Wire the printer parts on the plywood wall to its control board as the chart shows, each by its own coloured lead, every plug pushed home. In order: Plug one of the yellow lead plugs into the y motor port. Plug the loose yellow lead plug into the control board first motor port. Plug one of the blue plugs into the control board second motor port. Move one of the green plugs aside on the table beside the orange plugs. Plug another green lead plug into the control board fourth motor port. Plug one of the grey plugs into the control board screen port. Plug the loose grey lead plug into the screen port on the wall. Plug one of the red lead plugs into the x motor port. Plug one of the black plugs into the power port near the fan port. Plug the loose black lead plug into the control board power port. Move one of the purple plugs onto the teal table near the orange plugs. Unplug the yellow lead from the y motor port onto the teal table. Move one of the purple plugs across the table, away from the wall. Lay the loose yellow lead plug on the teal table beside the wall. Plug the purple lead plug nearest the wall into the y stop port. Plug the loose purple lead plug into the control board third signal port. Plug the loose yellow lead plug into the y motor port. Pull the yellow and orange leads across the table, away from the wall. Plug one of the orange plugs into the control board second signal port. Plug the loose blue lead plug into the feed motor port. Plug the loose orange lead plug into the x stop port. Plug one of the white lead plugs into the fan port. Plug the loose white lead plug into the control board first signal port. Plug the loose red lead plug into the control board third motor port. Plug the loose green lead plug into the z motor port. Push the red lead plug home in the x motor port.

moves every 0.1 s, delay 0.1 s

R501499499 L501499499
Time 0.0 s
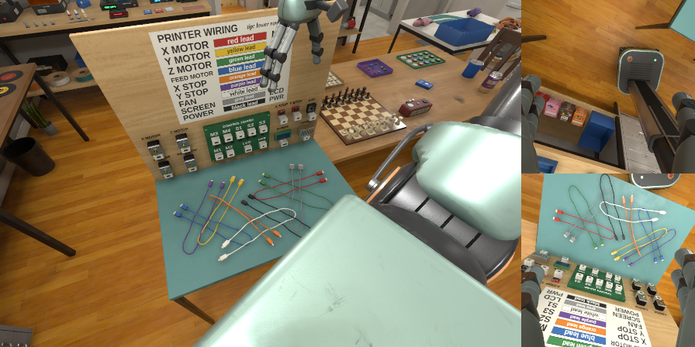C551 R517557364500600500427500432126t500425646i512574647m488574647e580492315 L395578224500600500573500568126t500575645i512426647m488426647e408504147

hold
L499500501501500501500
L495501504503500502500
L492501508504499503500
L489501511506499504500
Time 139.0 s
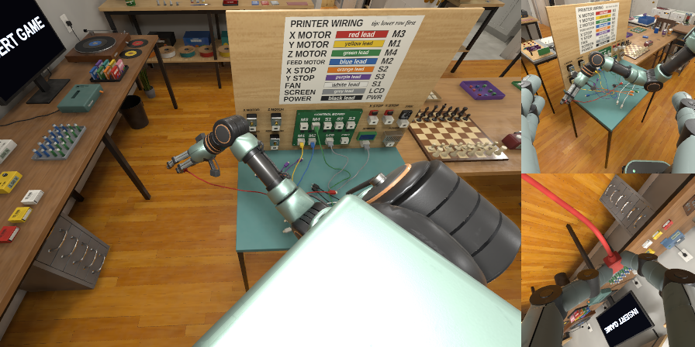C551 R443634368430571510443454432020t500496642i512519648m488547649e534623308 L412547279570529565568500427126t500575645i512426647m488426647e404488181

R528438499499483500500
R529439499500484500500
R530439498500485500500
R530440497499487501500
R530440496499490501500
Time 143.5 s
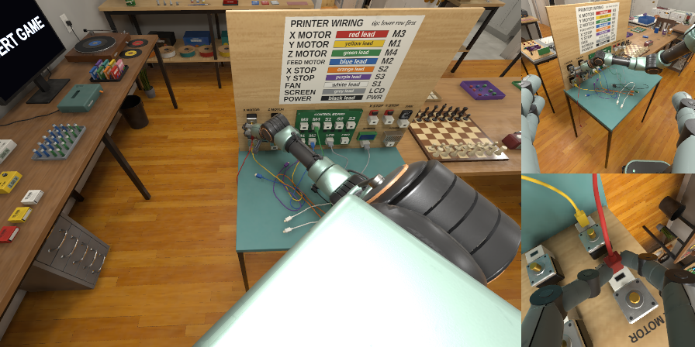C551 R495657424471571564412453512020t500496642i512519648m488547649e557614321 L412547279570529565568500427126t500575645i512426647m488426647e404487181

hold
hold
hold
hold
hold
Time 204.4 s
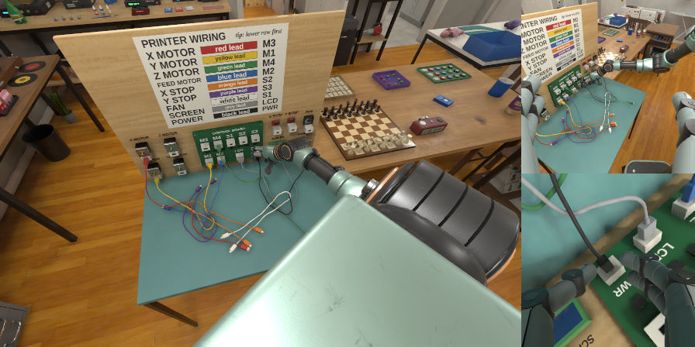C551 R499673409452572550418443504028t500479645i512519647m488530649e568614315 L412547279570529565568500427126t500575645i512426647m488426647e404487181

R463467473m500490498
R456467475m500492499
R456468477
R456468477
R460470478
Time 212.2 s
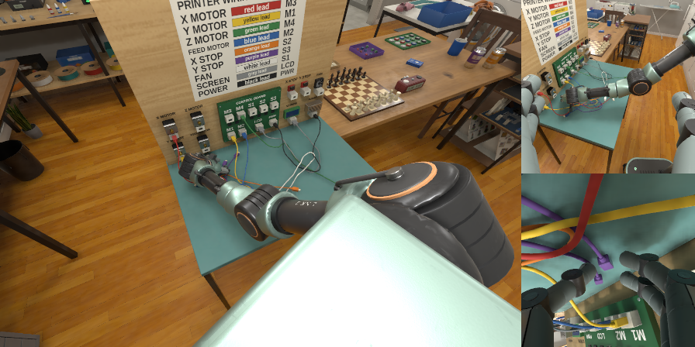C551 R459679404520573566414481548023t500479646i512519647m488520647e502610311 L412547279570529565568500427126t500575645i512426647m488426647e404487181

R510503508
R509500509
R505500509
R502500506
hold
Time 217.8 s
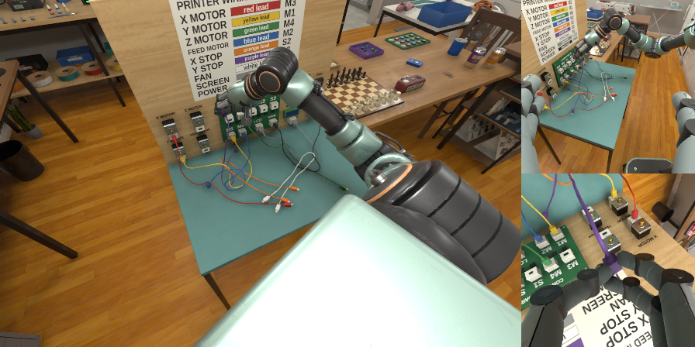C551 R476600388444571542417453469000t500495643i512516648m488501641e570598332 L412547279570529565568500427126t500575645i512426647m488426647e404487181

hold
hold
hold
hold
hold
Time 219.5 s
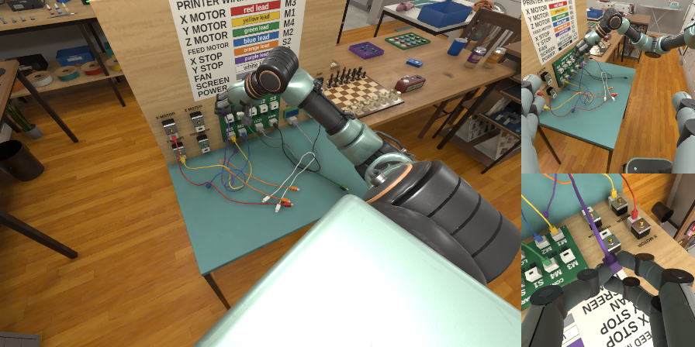C551 R476598388444571542417453469000t500495643i512516648m488501641e571597333 L412547279570529565568500427126t500575645i512426647m488426647e404487181

R510467493501499499500
R510466493501500498500
R510465493501500498500
R509467493501499498500
R508472494502499498500
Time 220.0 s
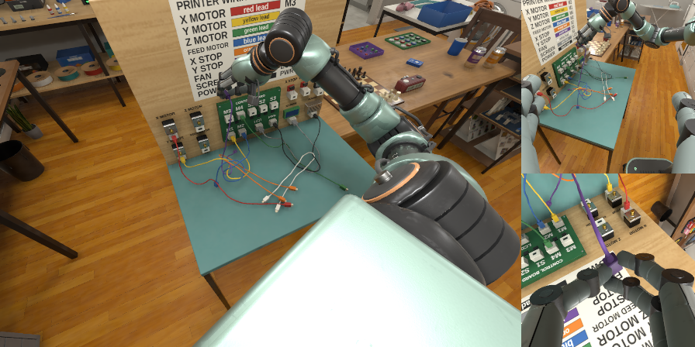C551 R481582385445572543416456468000t500495643i512516648m488502641e574585339 L412547279570529565568500427126t500575645i512426647m488426647e404487181

R506482496
hold
R501498498
hold
hold
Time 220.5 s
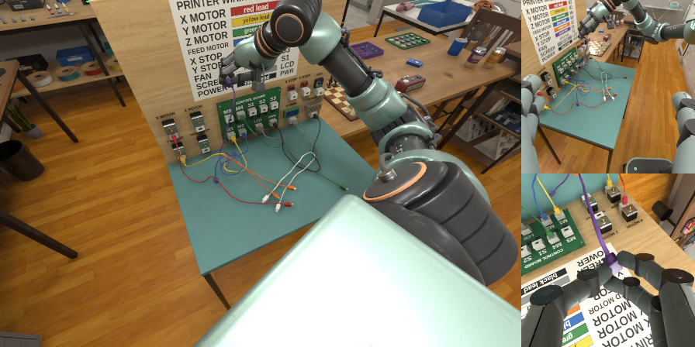C551 R483574384446572544416458466000t500495643i512516648m488502641e575580341 L412547279570529565568500427126t500575645i512426647m488426647e404487181

hold
hold
hold
hold
R501499498
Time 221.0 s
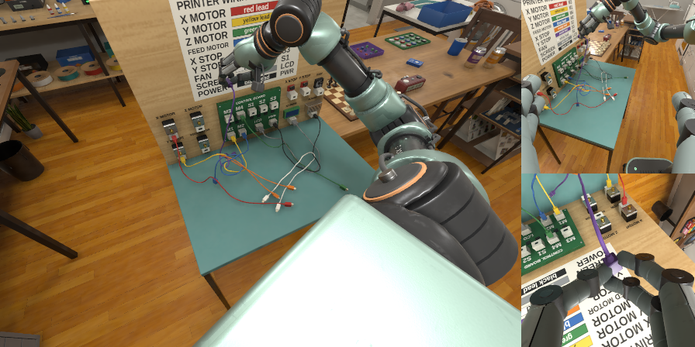C551 R483574384446572544416458466000t500495643i512516648m488502641e574581341 L412547279570529565568500427126t500575645i512426647m488426647e404487181

hold
hold
hold
hold
hold
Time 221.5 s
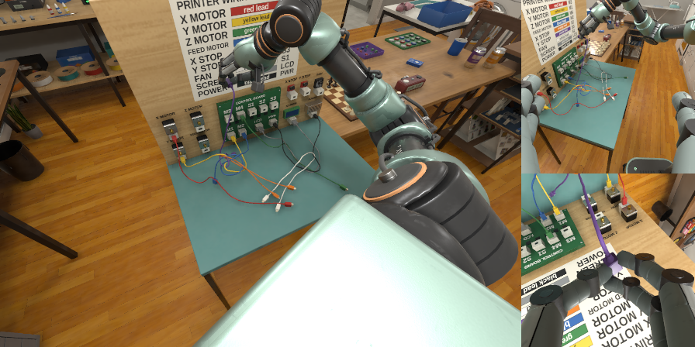C551 R483574384446572544416458466000t500495643i512516648m488502641e574581341 L412547279570529565568500427126t500575645i512426647m488426647e404487181

hold
hold
hold
hold
hold
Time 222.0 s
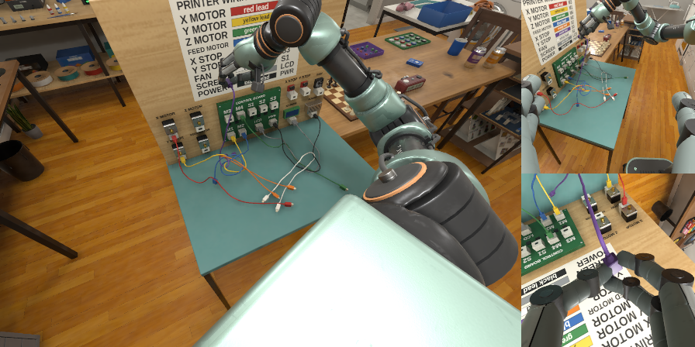C551 R483574384446572544416458466000t500495643i512516648m488502641e574581341 L412547279570529565568500427126t500575645i512426647m488426647e404487181

hold
hold
hold
hold
hold
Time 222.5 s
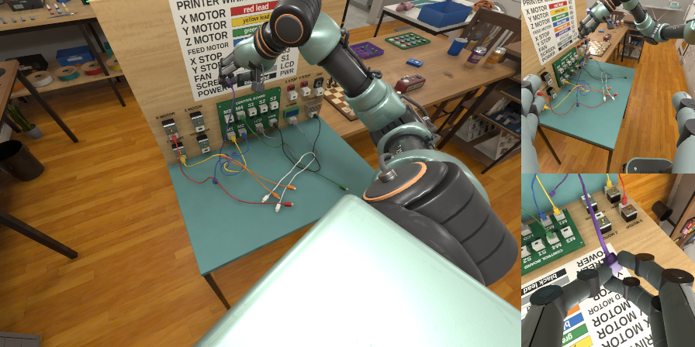C551 R483574384446572544416458466000t500495643i512516648m488502641e574581341 L412547279570529565568500427126t500575645i512426647m488426647e404487181

hold
hold
hold
hold
hold
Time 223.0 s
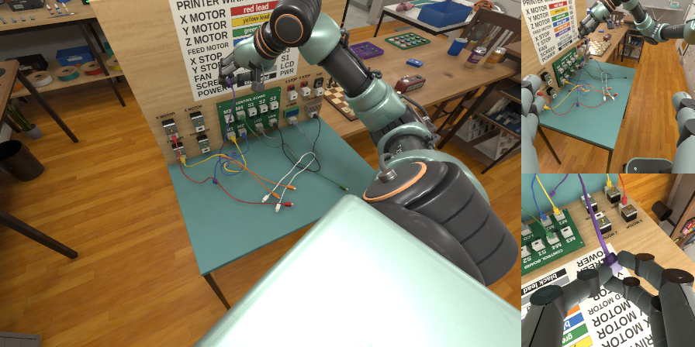C551 R483574384446572544416458466000t500495643i512516648m488502641e574581341 L412547279570529565568500427126t500575645i512426647m488426647e404487181

hold
hold
hold
hold
hold
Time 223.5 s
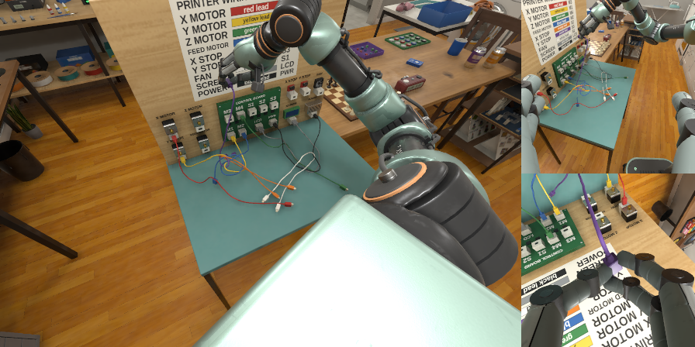C551 R483574384446572544416458466000t500495643i512516648m488502641e574581341 L412547279570529565568500427126t500575645i512426647m488426647e404487181

hold
hold
hold
hold
hold
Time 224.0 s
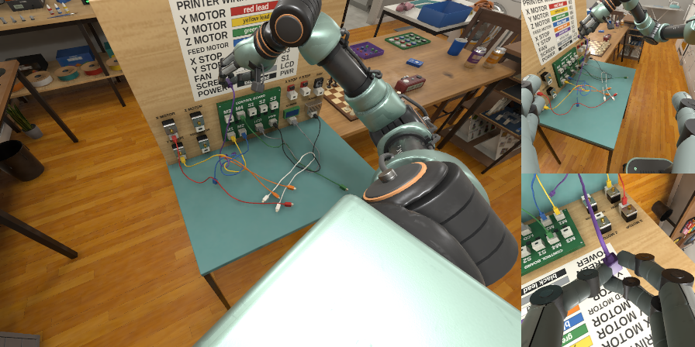C551 R483574384446572544416458466000t500495643i512516648m488502641e574581341 L412547279570529565568500427126t500575645i512426647m488426647e404487181

hold
hold
hold
hold
hold
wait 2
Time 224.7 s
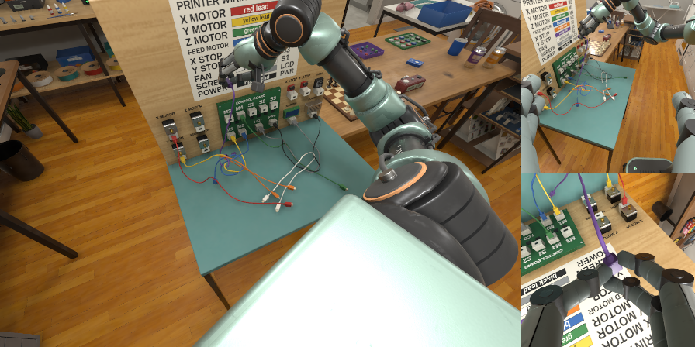C551 R483574384446572544416458466000t500495643i512516648m488502641e574581341 L412547279570529565568500427126t500575645i512426647m488426647e404487181

hold
hold
hold
hold
hold
hold
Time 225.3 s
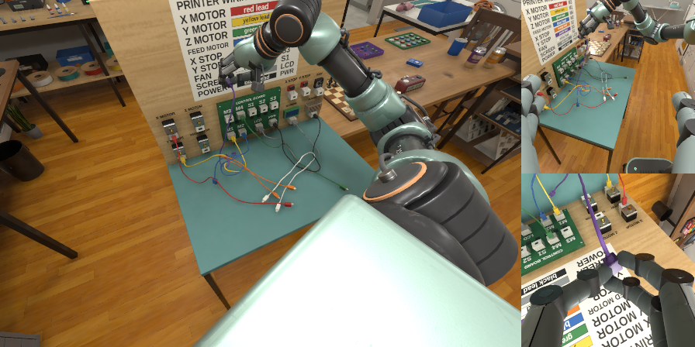C551 R483574384446572544416458466000t500495643i512516648m488502641e574581341 L412547279570529565568500427126t500575645i512426647m488426647e404487181

hold
hold
hold
hold
hold
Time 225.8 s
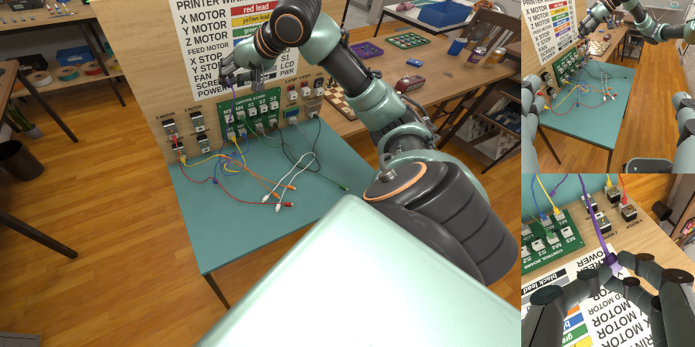C551 R483574384446572544416458466000t500495643i512516648m488502641e574581341 L412547279570529565568500427126t500575645i512426647m488426647e404487181

hold
hold
hold
hold
hold
hold
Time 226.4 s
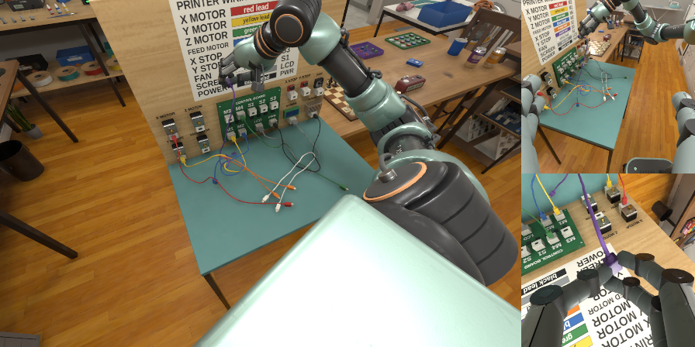C551 R483574384446572544416458466000t500495643i512516648m488502641e574581341 L412547279570529565568500427126t500575645i512426647m488426647e404487181

hold
hold
hold
hold
hold
hold
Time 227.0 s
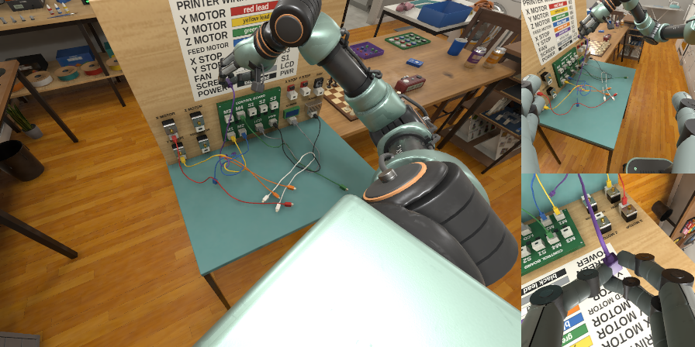C551 R483574384446572544416458466000t500495643i512516648m488502641e574581341 L412547279570529565568500427126t500575645i512426647m488426647e404487181

hold
hold
hold
hold
hold
hold
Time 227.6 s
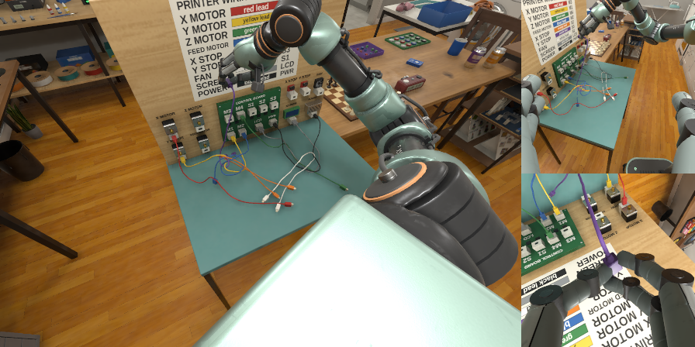C551 R483574384446572544416458466000t500495643i512516648m488502641e574581341 L412547279570529565568500427126t500575645i512426647m488426647e404487181

hold
hold
hold
hold
hold
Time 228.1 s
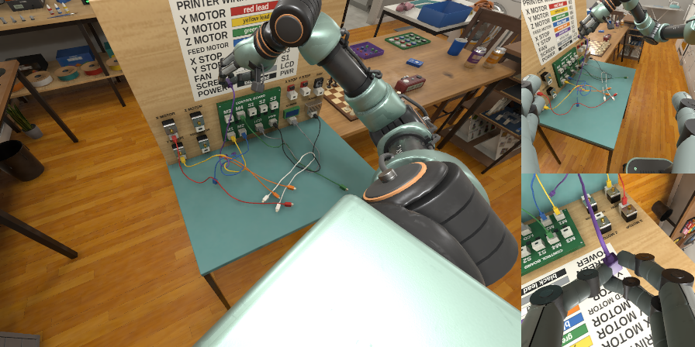C551 R483574384446572544416458466000t500495643i512516648m488502641e574581341 L412547279570529565568500427126t500575645i512426647m488426647e404487181

hold
hold
hold
hold
hold
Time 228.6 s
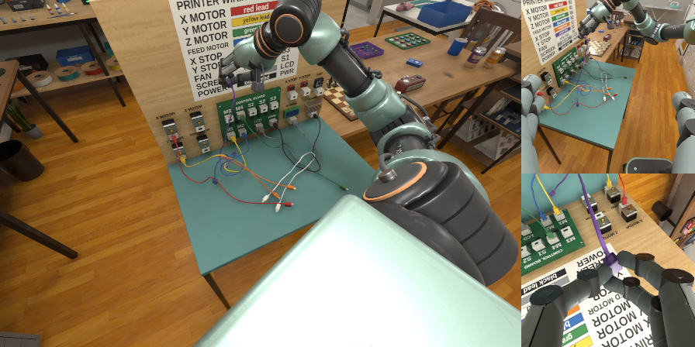C551 R483574384446572544416458466000t500495643i512516648m488502641e574581341 L412547279570529565568500427126t500575645i512426647m488426647e404487181

hold
hold
hold
hold
hold
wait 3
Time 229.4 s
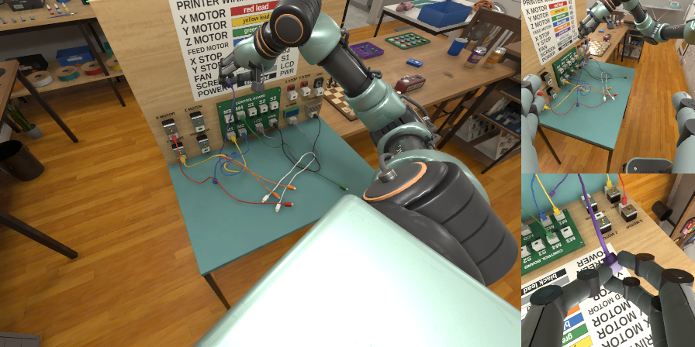C551 R483574384446572544416458466000t500495643i512516648m488502641e574581341 L412547279570529565568500427126t500575645i512426647m488426647e404487181

hold
hold
hold
hold
hold
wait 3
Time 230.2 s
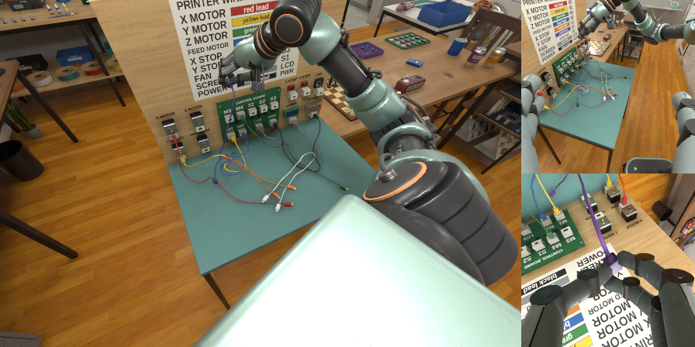C551 R483574384446572544416458466000t500495643i512516648m488502641e574581341 L412547279570529565568500427126t500575645i512426647m488426647e404487181

hold
hold
hold
hold
hold
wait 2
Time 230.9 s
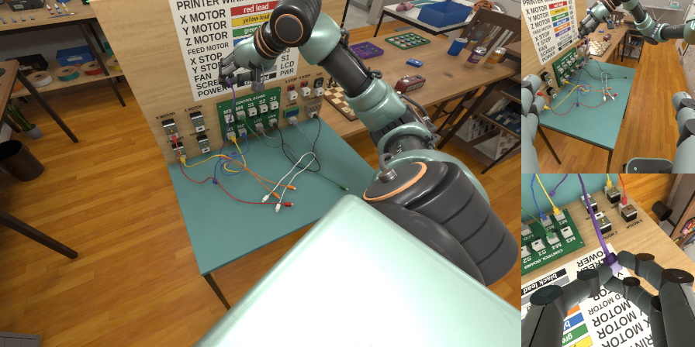C551 R483574384446572544416458466000t500495643i512516648m488502641e574581341 L412547279570529565568500427126t500575645i512426647m488426647e404487181

hold
hold
hold
hold
hold
hold
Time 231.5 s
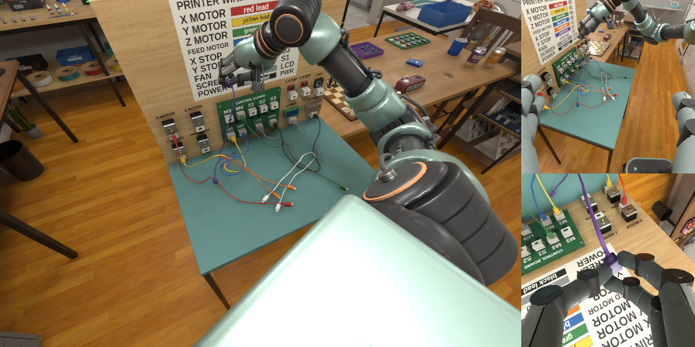C551 R483574384446572544416458466000t500495643i512516648m488502641e574581341 L412547279570529565568500427126t500575645i512426647m488426647e404487181

hold
hold
hold
hold
hold
hold
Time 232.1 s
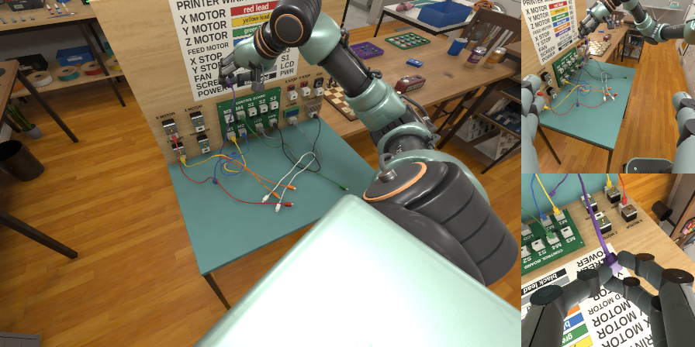C551 R483574384446572544416458466000t500495643i512516648m488502641e574581341 L412547279570529565568500427126t500575645i512426647m488426647e404487181

hold
hold
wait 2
R500490498502499502500
R498481498505499503500
R497477498507499504500
